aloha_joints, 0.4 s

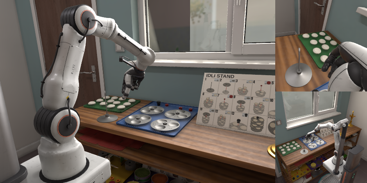R joints 5 17 102 30 70 -84, 598 130 984, -26 29 -92, 74 67 0, 33, tips 22 26 168, 24 98 157, 9 62 105, -14 57 94, -31 56 85. Torso joints 461. Base. Camera -337 -601 1312, 80 54 -25, 54 -84 -6
[0.092, 0.292, 1.775, 0.527, 1.214, -1.473, 0.24, 0.022, 0.026, 0.168, 0.024, 0.098, 0.157, 0.009, 0.062, 0.105, -0.014, 0.057, 0.094, -0.031, 0.056, 0.085, 0.461, 0.000, 0.000, 0.000]

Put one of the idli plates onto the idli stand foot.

[0.179, 0.399, 1.682, 0.437, 1.367, -1.674, 0.18, 0.022, 0.031, 0.160, 0.024, 0.095, 0.156, 0.008, 0.063, 0.105, -0.014, 0.057, 0.093, -0.030, 0.056, 0.084, 0.461, 0.000, 0.000, 0.000]
